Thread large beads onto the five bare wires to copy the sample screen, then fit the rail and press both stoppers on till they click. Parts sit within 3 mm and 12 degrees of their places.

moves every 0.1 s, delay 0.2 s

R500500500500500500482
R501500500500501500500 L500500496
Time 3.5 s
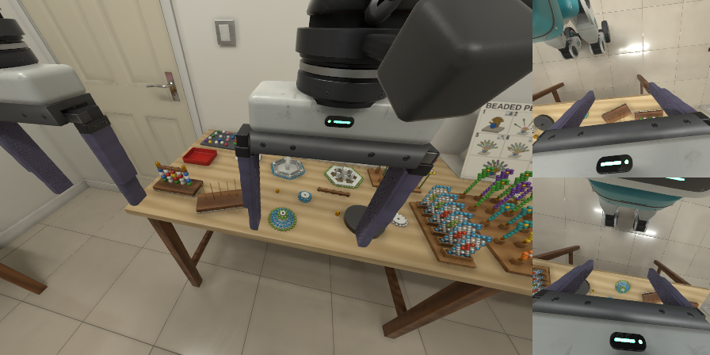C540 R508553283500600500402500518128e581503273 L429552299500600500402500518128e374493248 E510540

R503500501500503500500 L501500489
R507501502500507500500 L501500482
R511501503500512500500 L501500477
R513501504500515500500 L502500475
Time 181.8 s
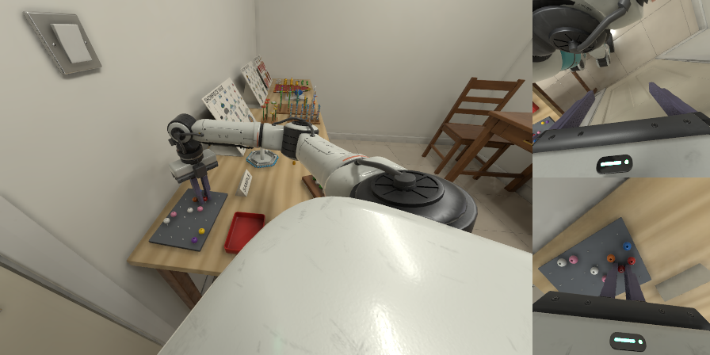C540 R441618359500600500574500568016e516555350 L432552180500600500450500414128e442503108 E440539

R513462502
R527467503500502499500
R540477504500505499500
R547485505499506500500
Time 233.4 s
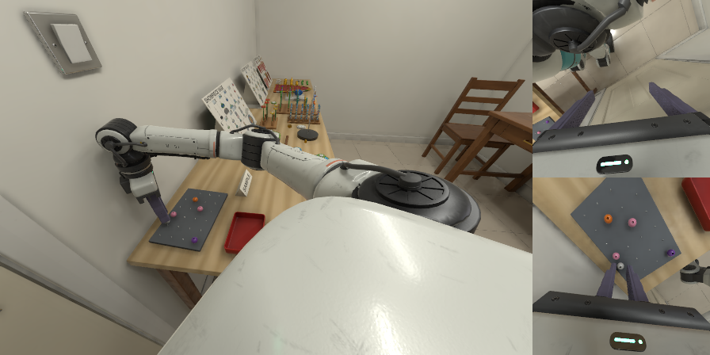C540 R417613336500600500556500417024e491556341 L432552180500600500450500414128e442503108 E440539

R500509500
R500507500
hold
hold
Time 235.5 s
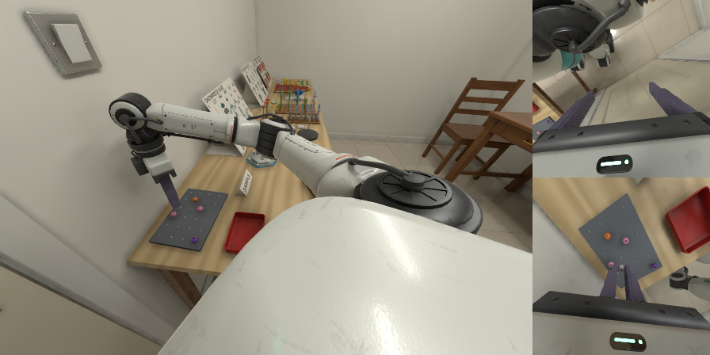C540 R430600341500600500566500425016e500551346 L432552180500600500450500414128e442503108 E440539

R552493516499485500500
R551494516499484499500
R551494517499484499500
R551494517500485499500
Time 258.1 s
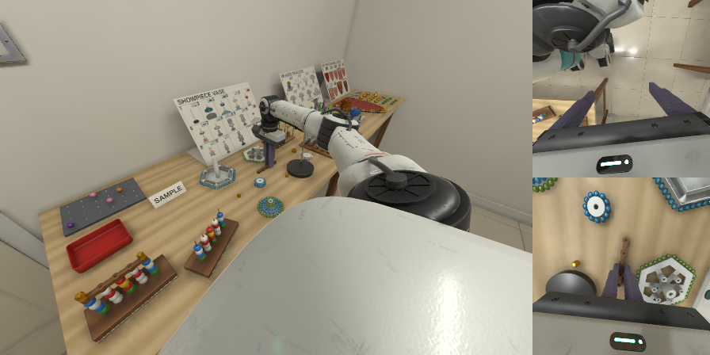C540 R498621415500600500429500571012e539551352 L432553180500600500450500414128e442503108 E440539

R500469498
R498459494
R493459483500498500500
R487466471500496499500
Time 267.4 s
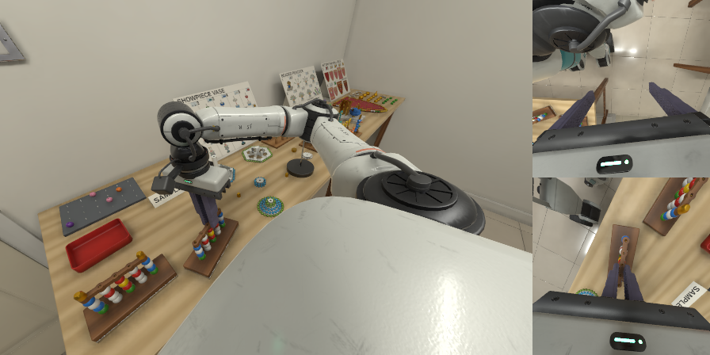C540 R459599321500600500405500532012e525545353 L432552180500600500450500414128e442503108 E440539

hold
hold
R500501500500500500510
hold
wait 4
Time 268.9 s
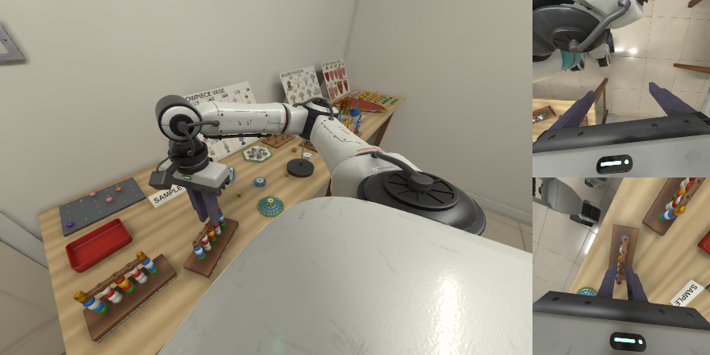C540 R459595321500600501405500532022e525543353 L432552180500600500450500414128e442503108 E440539

R509508540500499500500e526498500
R511518546500498500500
R511521547500498500500
R510521547
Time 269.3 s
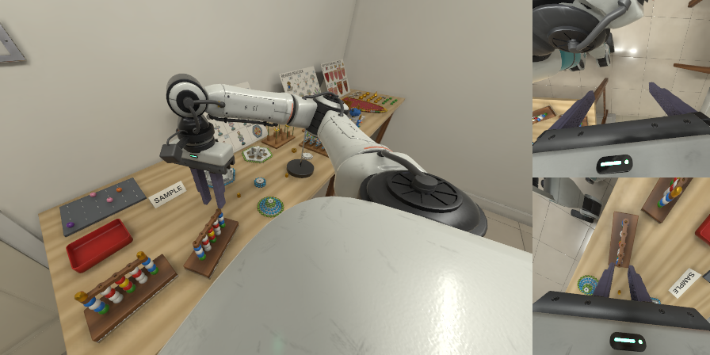C540 R461591333500600500405500531031e532542353 L432553180500600500450500414128e442503108 E440539

R510521547501499500500
R510523545501498500500
R509524542
R506524530
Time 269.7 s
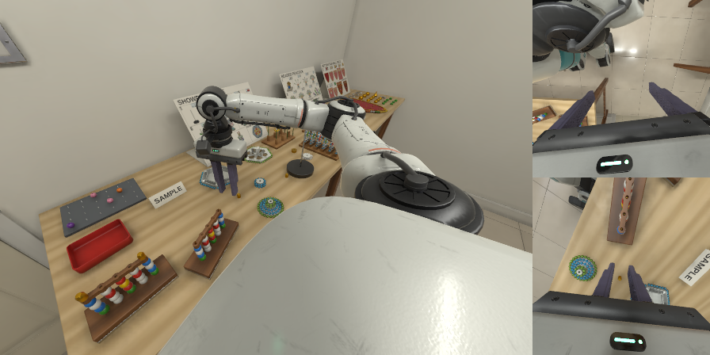C540 R466601354500600500404500529031e541544352 L432553180500600500450500414128e442503108 E440539

R503522516
R501515506
R500507501
R500502500500499501500
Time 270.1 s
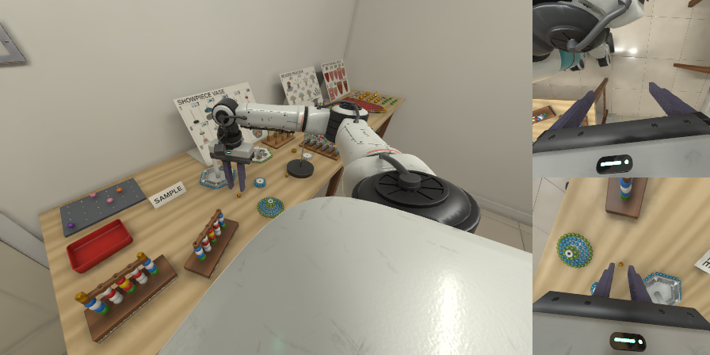C540 R469612367500600500404501528031e543546352 L432553180500600500450500414128e442503108 E440539

hold
R500500500500500500500
hold
hold
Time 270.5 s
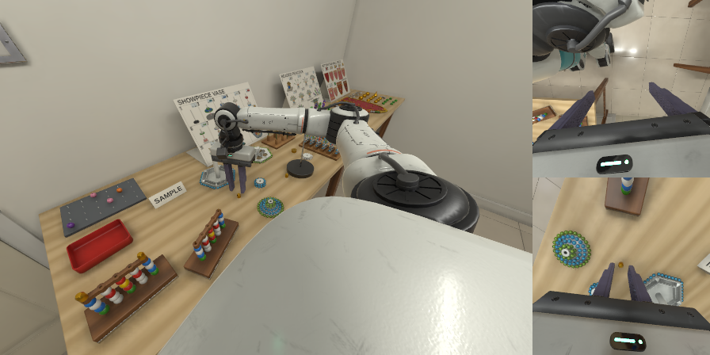C540 R469614368500600500404500527031e543546352 L432553180500600500450500414128e442503108 E440539

R500504500500500500493
R500509500
R500514500
R500516500
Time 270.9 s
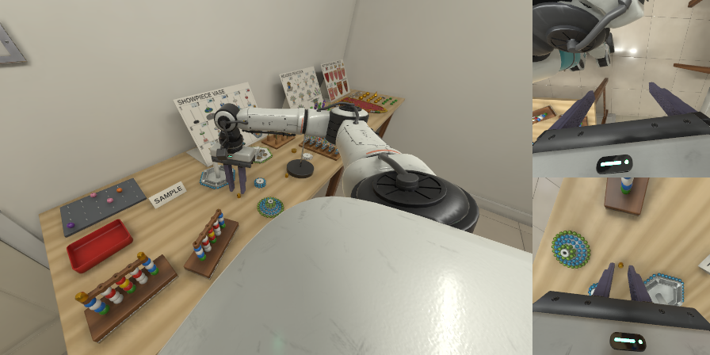C540 R469615368500600500404500527031e543546352 L432553180500600500450500414128e442503108 E440539

R500514500
R500509500
R500504500
hold
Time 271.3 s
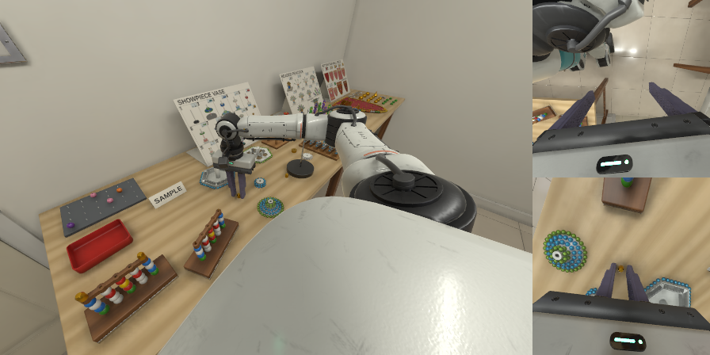C540 R469621368500600500404500527024e543548352 L432553180500600500450500414128e442503108 E440539

hold
R500500500500500500483
hold
hold
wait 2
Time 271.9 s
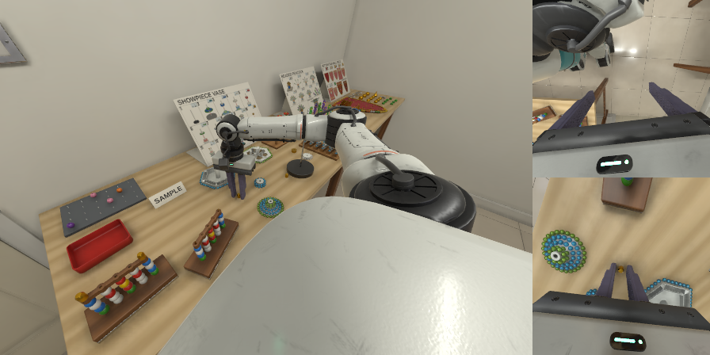C540 R469622368500600500404500527024e543548352 L432553180500600500450500414128e442503108 E440539

hold
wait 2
R500493500
R500484500
R500472499
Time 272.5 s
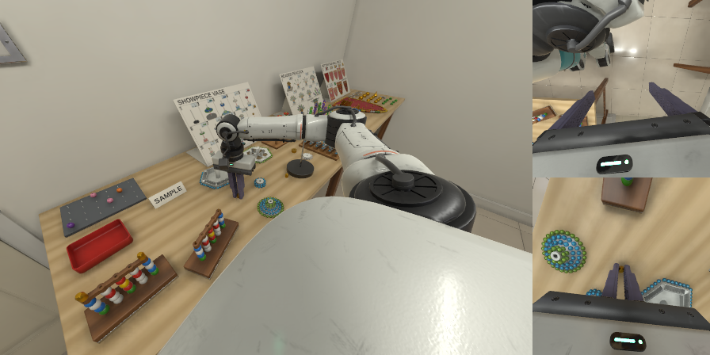C540 R469621367500600500404500527013e543548352 L432553180500600500450500414128e442503108 E440539

R500462497
R498458490
R496460481
R494467469e493491502
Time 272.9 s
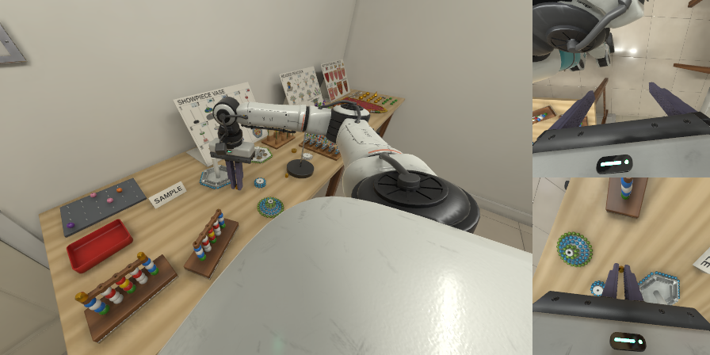C540 R469608366500600500404499527013e543545352 L432553180500600500450500414128e442503108 E440539

R493476461
R492481457
R491483456
R492485459
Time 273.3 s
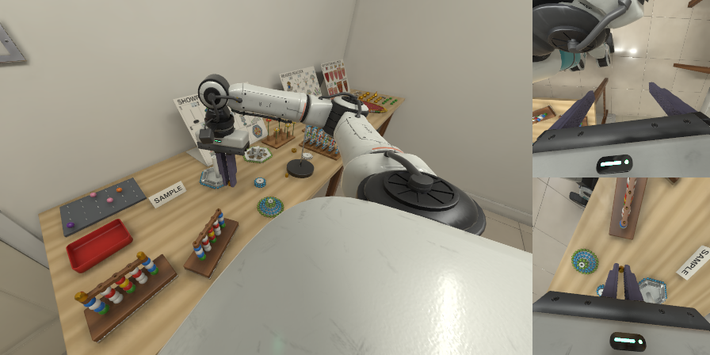C540 R466594352500600501404499527013e541542352 L432553180500600500450500414128e442503108 E440539

R493488462
R495497472
R496506483
R498508493
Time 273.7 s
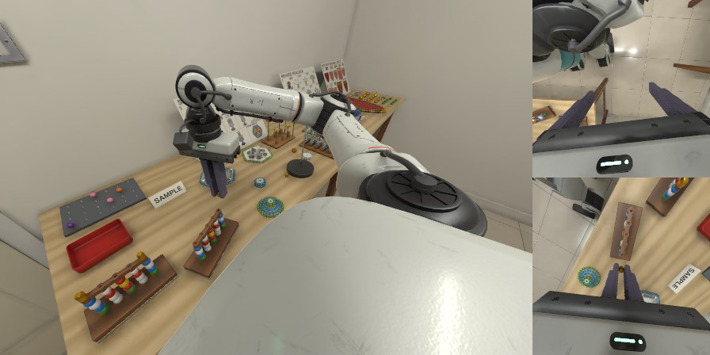C540 R463588334500600501404499527013e534541353 L432553180500600500450500414128e442503108 E440539

R499505498
R500502500
hold
hold
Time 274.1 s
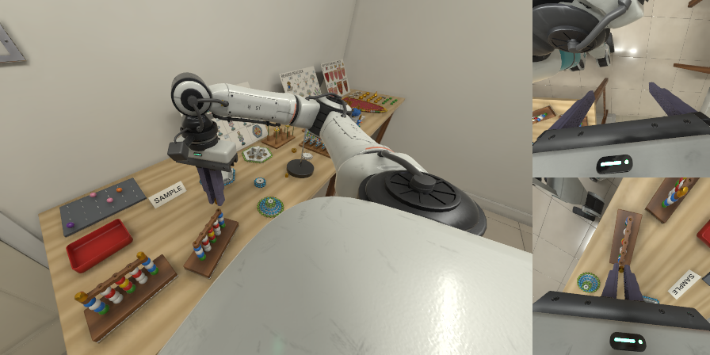C540 R462590331500600500404500527013e532542353 L432553180500600500450500414128e442503108 E440539

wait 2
R500504498
R500508496
R500509497
R499509498
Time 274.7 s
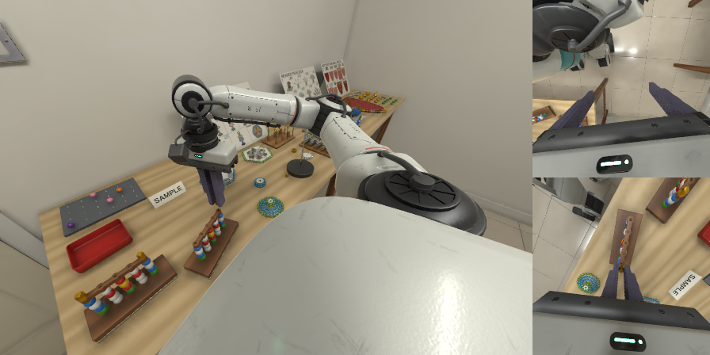C540 R462591331500600500404500527013e532542353 L432553180500600500450500414128e442503108 E440539

R499508499
R500506500
R500504500
R500504500
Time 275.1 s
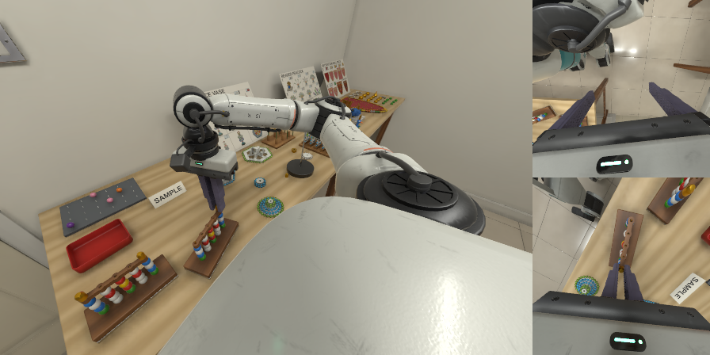C540 R462595330500600500404500527013e532543353 L432553180500600500450500414128e442503108 E440539

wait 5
R500501501500500500510
R500501501500500500507
hold
hold
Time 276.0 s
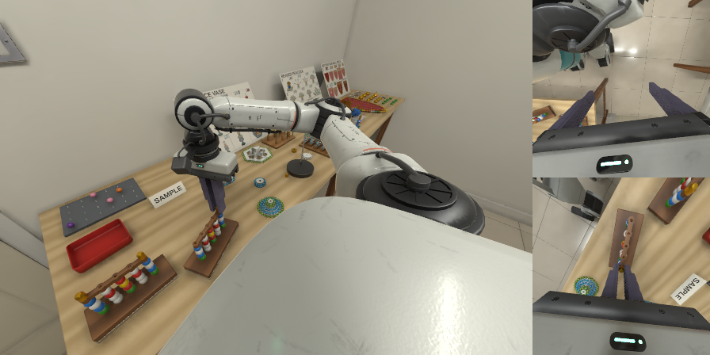C540 R462596330500600500404500527013e532544353 L432553180500600500450500414128e442503108 E440539

R500498500
R500492500
R500489500
R500490499
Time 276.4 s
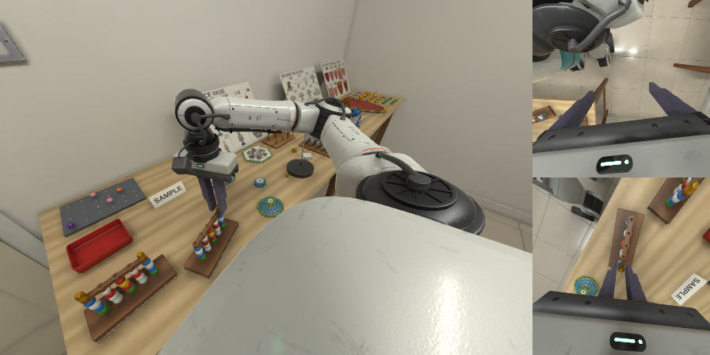C540 R462596330500600500404500527020e532544353 L432553180500600500450500414128e442503108 E440539

R500493500
R500497500
hold
R500500500500500499480
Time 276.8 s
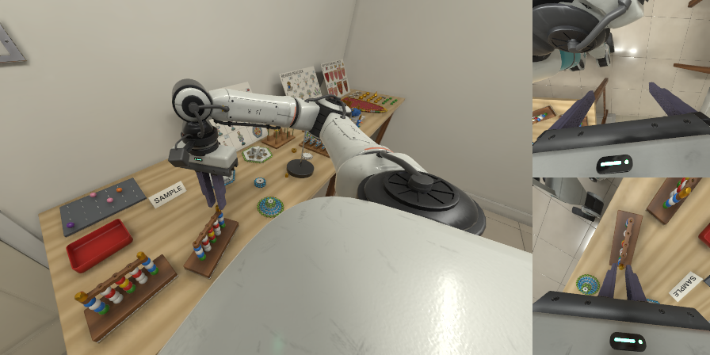C540 R462592330500600500404500527020e532542353 L432553180500600500450500414128e442503108 E440539

hold
R500500500500500500500
hold
hold
